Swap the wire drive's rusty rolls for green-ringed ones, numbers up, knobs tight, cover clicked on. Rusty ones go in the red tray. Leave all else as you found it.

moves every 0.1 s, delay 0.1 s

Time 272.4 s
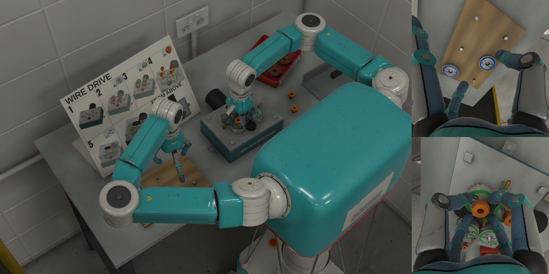C554 R528838512501600500457500590036t500476623i525500623m500525623r475500623e582786559 L476830472500600500593500536060t500536623i590500614m500463623r404500609e450780404

R501499500500441501500
R500499499500442500500
R500499499501442500500
R500498499501441500500
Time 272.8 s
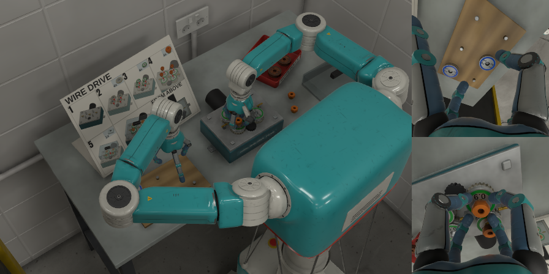C554 R527838512500600500403500526036t500476623i525500623m500525623r475500623e582786559 L476830472500600500593500536060t500536623i590500614m500463623r404500609e450780404

R501498500500440500500
R501498500500444500500
R501499499500466500500
R501499499500487500500
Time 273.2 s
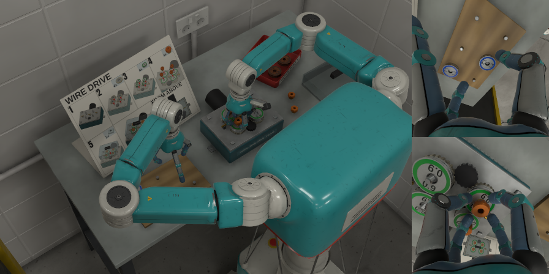C554 R528838512500600500415500447036t500476623i525500623m500525623r475500623e583785560 L476830472500600500593500536060t500536623i590500614m500463623r404500609e450780404

hold
hold
R500499500500502500500t500504500i496500500m500495500r504500500
R500499499500504500500t500505500i495500500r505500500
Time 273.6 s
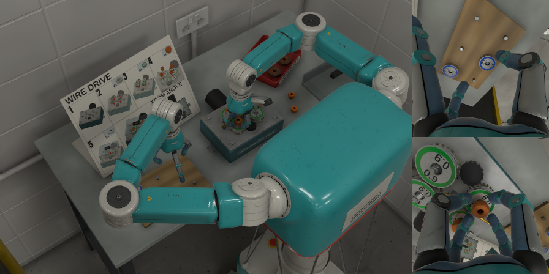C554 R528838512500600500418500443036t500476623i524500623m500525623r475500623e583785560 L476830472500600500593500536060t500536623i590500614m500463623r404500609e450780404

R500499499500512500500t500505500m500494500r505500500
R501499499500523500500t500505500i495500500m500494500r505500500
R501499500500539500500t500505500i495500500m500494500r505500500
R501499500500551500500t500499500i495500500m500499500r505500500
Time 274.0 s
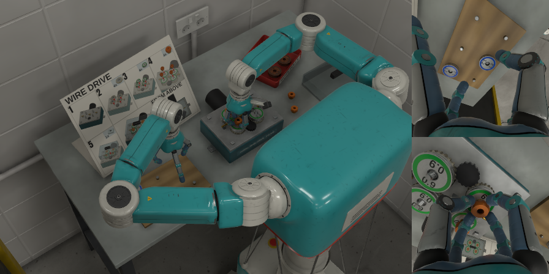C554 R528838512500600500406500465024t500481623i519500623m500519624r481500623e583785560 L476830472500600500593500536060t500536623i590500614m500463623r404500609e450780404

R500499499500558500500t500505498i493500497m500491496r507500497
R500499499500559500500t500514493i481500490m500479489r519500490
R501499500500559500500t500521488i472500481m500470480r528500481e500504500
R501499500500559500500t500522486i470500479m500469478r530500479
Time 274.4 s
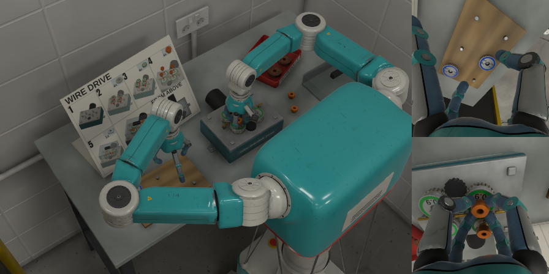C554 R528838512500600500412500547021t500482623i517500623m500517623r483500623e583786560 L476830472500600500593500536060t500536623i590500614m500463623r404500609e450780404

R501498499500559500500i471500480r529500480
R501498499500559500500t500521487m500470479
R500498499500559500500
R500498500500559500500
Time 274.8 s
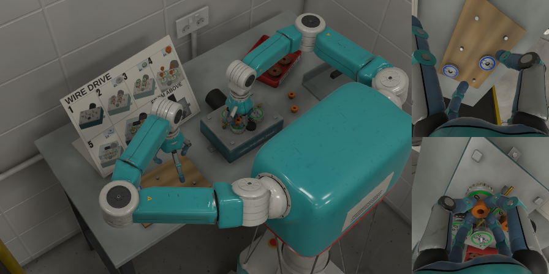C554 R528838512500600500479500598020t500483622i517500622m500517623r483500623e582786559 L476830472500600500593500536060t500536623i590500614m500463623r404500609e450780404

R501498500500559500500
R501498499500559500500
R500498499500559500500
R500498500500559500500e499504499
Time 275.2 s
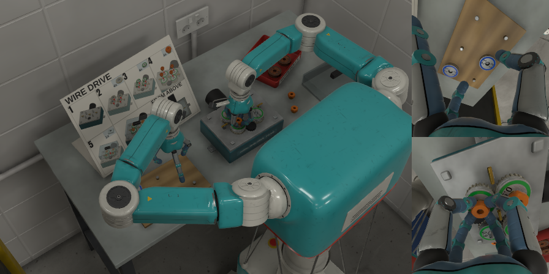C554 R528838512500600500561500579020t500483622i517500622m500517623r483500623e583786560 L476830472500600500593500536060t500536623i590500614m500463623r404500609e450780404

R501498500500559500500
R501498500500559500500
R500498500500560500500
R500498500500559500500
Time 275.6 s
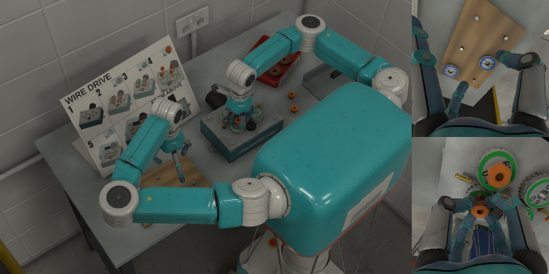C554 R528838512500600499600500504020t500483622i517500622m500517623r483500623e583788560 L476830472500600500593500536060t500536623i590500614m500463623r404500609e450780404

R501498500500559500500
R501498500500560500500
R500498500500560500500
R500498500500560500500
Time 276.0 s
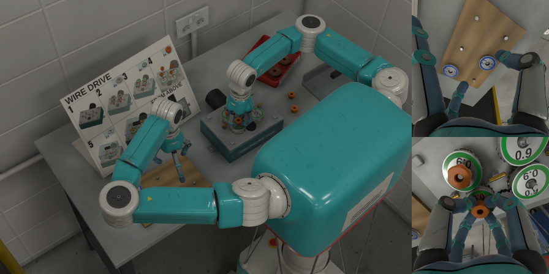C554 R528838512500600499568500427020t500483622i517500622m500517623r483500623e583788560 L476830472500600500593500536060t500536623i590500614m500463623r404500609e450780404

R501498500500560500500
R501498499500557499500e499504499
R501498499500544499500
R501498499500530500500
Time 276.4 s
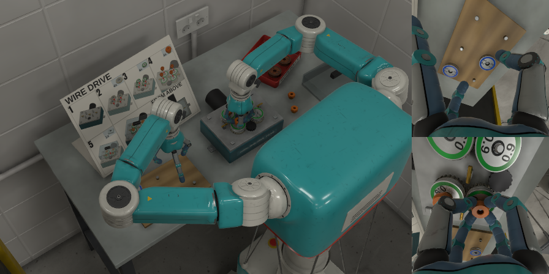C554 R528838512500600500493500400020t500484622i517500622m500517623r483500622e583789560 L476830472500600500593500536060t500536623i590500614m500463623r404500609e450780404

R501499499500487500500
R501499499500477500500
hold
hold
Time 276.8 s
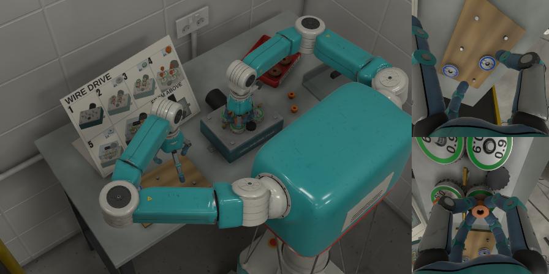C554 R528838512500600500499500400020t500484622i517500622m500517623r483500622e583789560 L476830472500600500593500536060t500536623i590500614m500463623r404500609e450780404

hold
R501498499t500511495i485500492m500483491r516500492
R501497499t500501500i499500500m500499500r501500500
R501496499t500499500i501500500m500501500r499500500
R501496500t500498500i502500500m500502500r498500500
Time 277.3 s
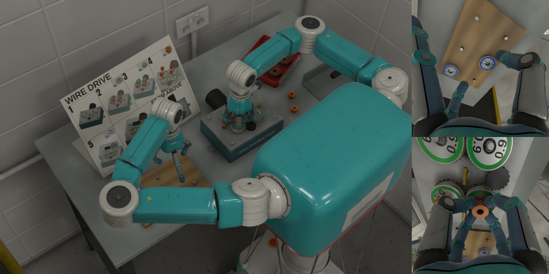C554 R528838512500600500498500400023t500482623i518500623m500518624r482500623e583788560 L476830472500600500593500536060t500536623i590500614m500463623r404500609e450780404

R500496500t500497499i503500499m500503499r497500499
R501494499t500494499i506500499m500506499r495500499
R502485500t500495500i505500500r495500500
R506477503500498500500i504500501m500504500
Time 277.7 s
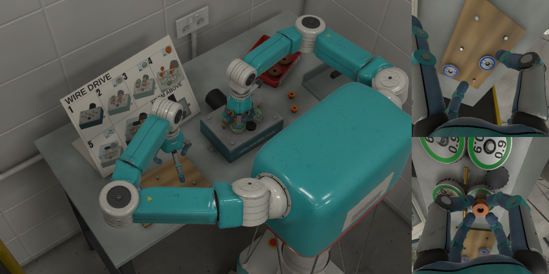C554 R528836512500600500499500400032t500477622i522500622m500522623r478500622e583787560 L476830472500600500593500536060t500536623i590500614m500463623r404500609e450780404

R520482512500487500500
R535492521500475500500
R543497527500464500500
R543499527500457500500t500499500
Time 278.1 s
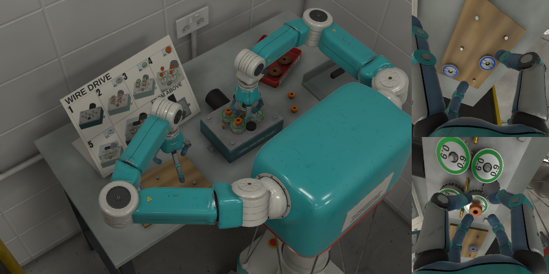C554 R538830518500600500524500403036t500476623i525500623m500525623r475500623e595785568 L476830472500600500593500536060t500536623i590500614m500463623r404500609e450780404

R543499526501453500500
R543499526501453500500
R543500527500453500500
R542503526500453499500
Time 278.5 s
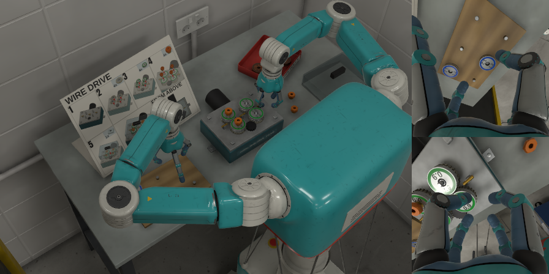C554 R556830530499600500580501439037t500475623i525500623m500525623r475500623e616786576 L476830472500600500593500536060t500536623i590500614m500463623r404500609e450780404

R541509525501453499500
R539516524501452500500
R533527521500452500500
R526535516500452499500
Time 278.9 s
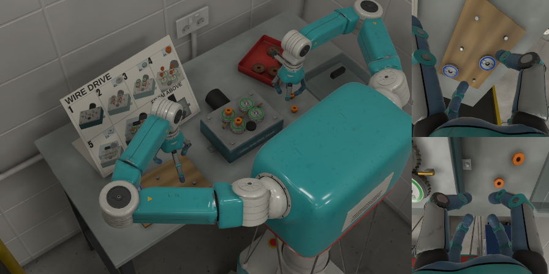C554 R573836541499600500600501504037t500475623i525500623m500525623r475500623e638790578 L476830472500600500593500536060t500536623i590500614m500463623r404500609e450780404

R516538510500453499500
R508535505500454500500
R503526502500458500500e505508499
R501517501500465500500e500505499
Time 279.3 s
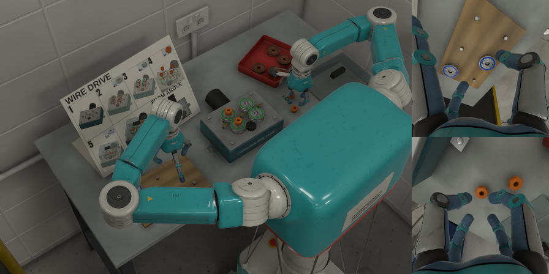C554 R579852544500600499575500567037t500475623i525500623m500525623r475500623e644796577 L476830472500600500593500536060t500536623i590500614m500463623r404500609e450780404

R500507500501479501500e499503499
hold
R501499499500499500500
hold
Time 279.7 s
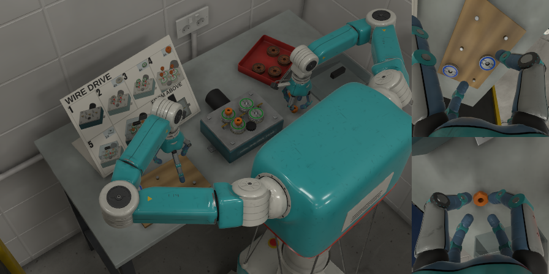C554 R579855544500600500555500584037t500475623i525500623m500525623r475500623e644797577 L476830472500600500593500536060t500536623i590500614m500463623r404500609e450780404

R500500500
R500506500
R500513499
R500516499
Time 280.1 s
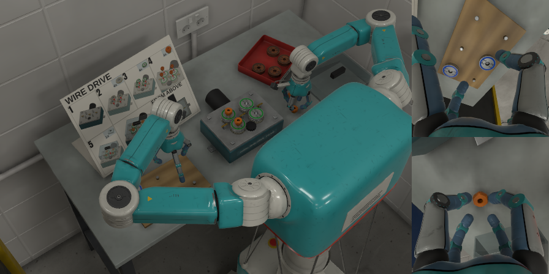C554 R579857544500600500555500583037t500475623i525500623m500525623r475500623e644799576 L476830472500600500593500536060t500536623i590500614m500463623r404500609e450780404

R500515500
R500509500
hold
hold
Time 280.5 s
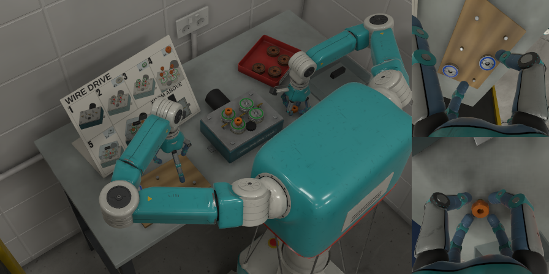C554 R579863544500600499555500583037t500475623i525500623m500525623r475500623e644802576 L476830472500600500593500536060t500536623i590500614m500463623r404500609e450780404

hold
R501499500500499500500t500504500i495500500m500496500r504500500
hold
R500499499500498500500t500504500i495500500m500496500r505500500
R500498499t500504500i495500500m500496500r505500500
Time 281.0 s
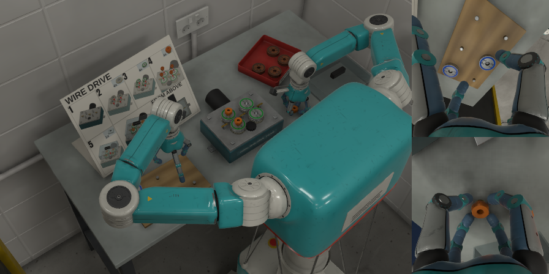C554 R579863544500600499554500584031t500478623i521500623m500522623r478500623e644801576 L476830472500600500593500536060t500536623i590500614m500463623r404500609e450780404

R500498500500498500500t500504500i495500500m500496500r505500500
R501498500500498500500t500504500i495500500m500496500r505500500
R501499499500498500500t500504500i500500499m500495500r500500499
R500497499500498500500t500503498i492500496m500494497r508500496
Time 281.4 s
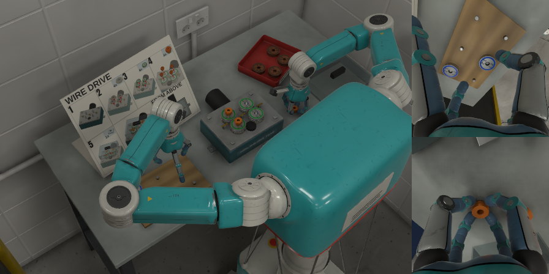C554 R579862544500600499552500586024t500482623i518500624m500519623r481500624e644801576 L476830472500600500593500536060t500536623i590500614m500463623r404500609e450780404

R500486499500495500500t500511494i481500490m500483491r519500490
R500473499500489501500t500517489i472500483m500474483r527500483
R499460499500474500500t500518490i472500482m500474483r528500483
R495452498500459500500
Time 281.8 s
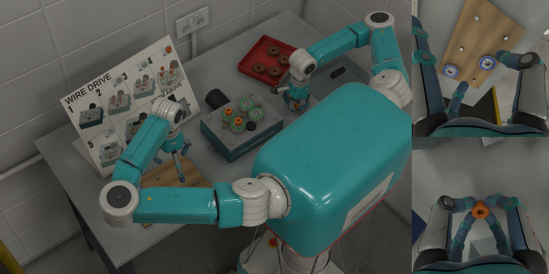C554 R579855544500600499540501592020t500484622i517500623m500517622r483500622e644795577 L476830472500600500593500536060t500536623i590500614m500463623r404500609e450780404

R488451496500451500500
R481454494500450500500
R471461492500450500500
R462471490500450500500e456489499
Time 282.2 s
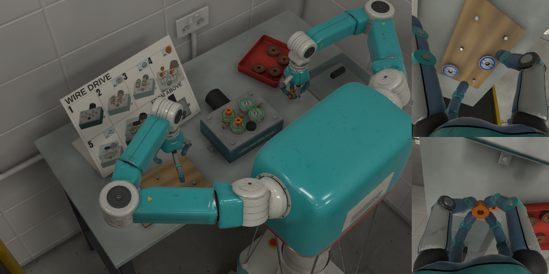C554 R573836543500600500471500596020t500484622i516500623m500517622r483500622e634786578 L476830472500600500593500536060t500536623i590500614m500463623r404500609e450780404

R456482488500450500500e449495495
R453490487500451500500e449500492
R452496486500450500500e449501488
R453498487500451501500
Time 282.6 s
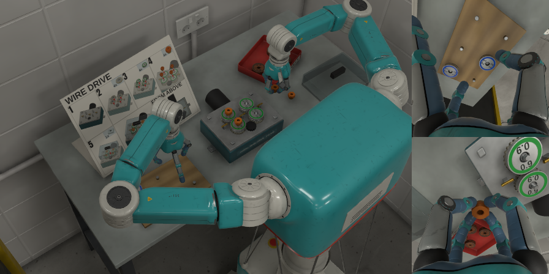C554 R553829538501600500414501552020t500484622i516500623m500517622r483500622e612785575 L476830472500600500593500536060t500536623i590500614m500463623r404500609e450780404

R457502488500450501500
R465504491500451501500
R479508494501455501500
R491511497501461501500
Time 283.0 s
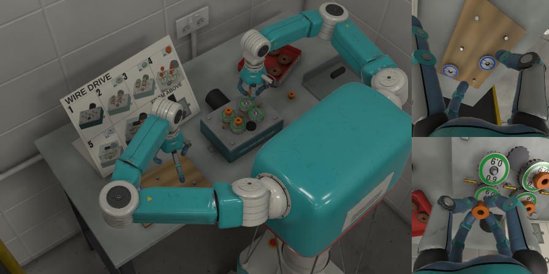C554 R536831534500600500402500482020t500484622i517500623m500517622r483500622e598786570 L475830472500600500593500536060t500536623i590500614m500463623r404500609e450780404

R498507499500477501500
R501502500500492500500
R501499500
hold
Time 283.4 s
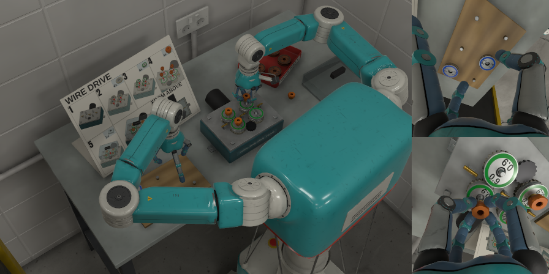C554 R535834534500600500411500455020t500484622i517500623m500517622r483500622e598788570 L476830472500600500593500536060t500536623i590500614m500463623r404500609e450780404

hold
R501501499500502500500
R501503499500505500500
R501504499500513500500
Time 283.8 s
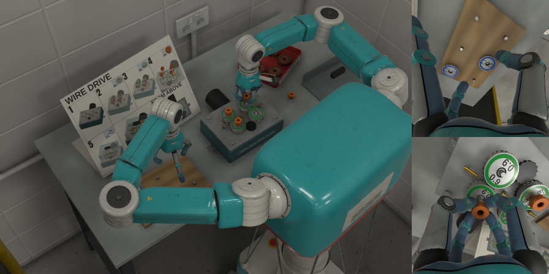C554 R535835534500600500409500458020t500484622i517500623m500517622r483500622e598788570 L476830472500600500593500536060t500536623i590500614m500463623r404500609e450780404

R501503499500520500500
R501503499500527500500
R501504499500532500500
R501504500500537500500
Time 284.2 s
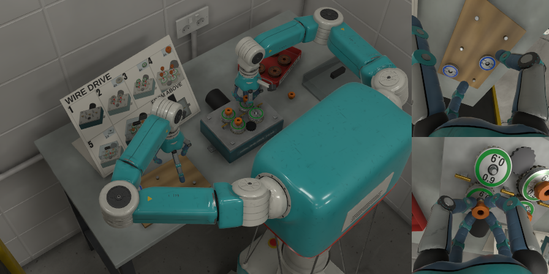C554 R535837534500600500400500494020t500484622i516500623m500517622r483500622e598789570 L476830472500600500593500536060t500536623i590500614m500463623r404500609e450780404

R501503500500543500500
R501501500500550500500
R500500500500555500500
R500500500500558500500
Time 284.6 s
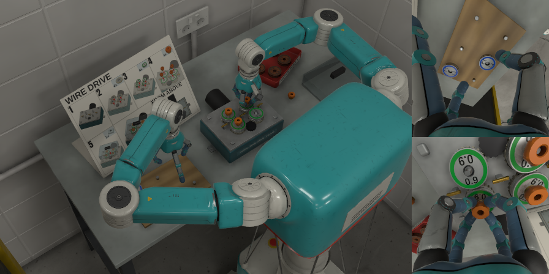C554 R535838534500600500421501561020t500483622i517500623m500517622r483500622e598790570 L476830472500600500593500536060t500536623i590500614m500463623r404500609e450780404

R501500500500558500500
R501500499500558500500
R501500499500558500500e499506499
R501500499500558500500
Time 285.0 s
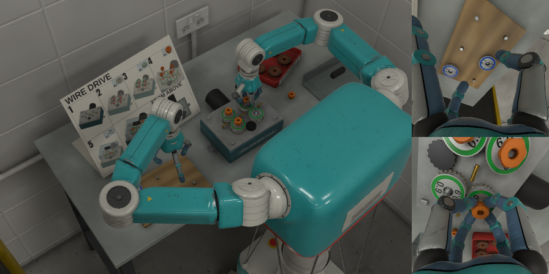C554 R535838534500600500494500600020t500484622i517500623m500517622r483500622e598791570 L476830472500600500593500536060t500536623i590500614m500463623r404500609e450780404

R500500499500558500500
R500500499500558500500
R500500499500558500500
R500500499500558500500
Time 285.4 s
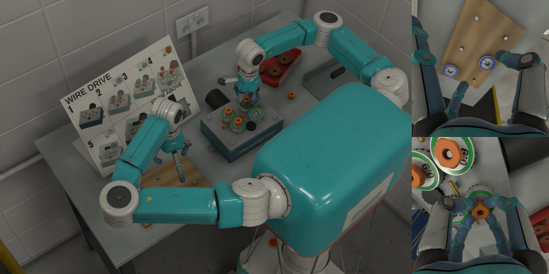C554 R535838534500600500572500570020t500484622i516500622m500517622r483500622e598793569 L476830472500600500593500536060t500536623i590500614m500463623r404500609e450780404

R500500499500558500500
R500500499500559500500
R500500499500558500500
R500500499500558500500e500508499
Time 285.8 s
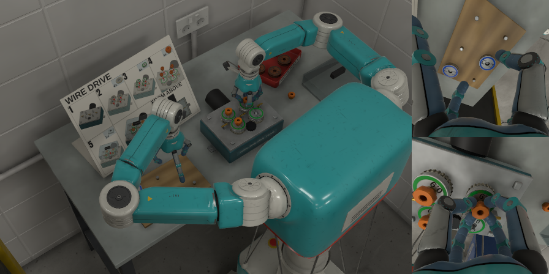C554 R535838534500600500600500492020t500484622i516500622m500517622r483500622e598793569 L476830472500600500593500536060t500536623i590500614m500463623r404500609e450780404

R500500499499558500500e500500500
R500500499499557500500e500491501
R500500499500558500500
R500500499500558500500
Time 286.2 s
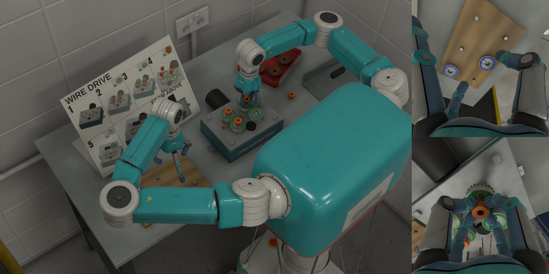C554 R535838534499600500559500420020t500484622i517500623m500517622r483500622e598792570 L476830472500600500593500536060t500536623i590500614m500463623r404500609e450780404

R500500500500558500500
R500500500500558500500
R500500500500558500500
R500500500499558500500
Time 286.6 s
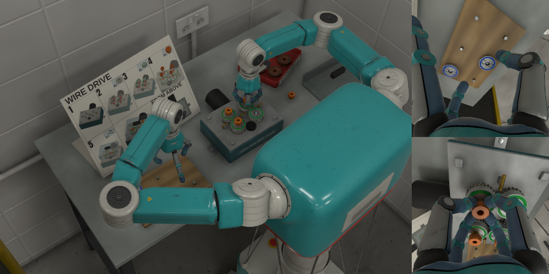C554 R535838534500600501479500402020t500484622i517500623m500517622r483500622e598793569 L476830472500600500593500536060t500536623i590500614m500463623r404500609e450780404

R500500500499555500500
R500500500500534500500t500518489r526499484
R500500500500513500500
hold
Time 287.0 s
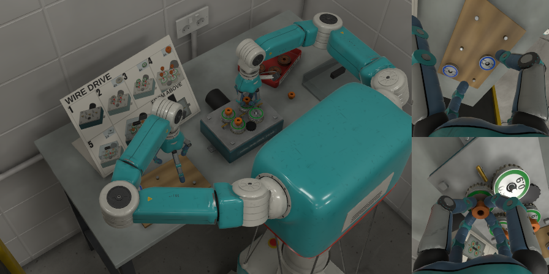C554 R535838534500600500432500426020t500484622i517500622m500517622r483500622e598794569 L476830472500600500593500536060t500536623i590500614m500463623r404500609e450780404

hold
R500499500500500500500
hold
hold
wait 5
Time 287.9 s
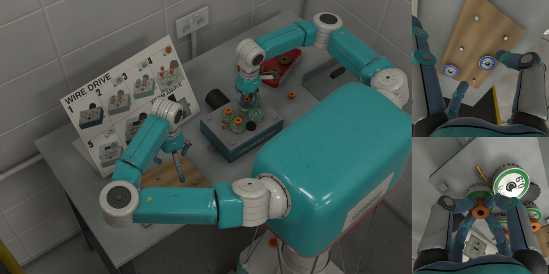C554 R535838534500600500432500426020t500484622i517500623m500517622r483500622e598794569 L476830472500600500593500536060t500536623i590500614m500463623r404500609e450780404

Rt500517490i473499483m501476485r525499485
R500499500500499500500t500508496i486500493m501488494r513500494
R500500500500496500500t500499500i500500501m500500501r500500501
R500500500500488500500t500498500i501500500m500501500r499500500
R500500499500477500500t500498500i502500500m500502500r497500500
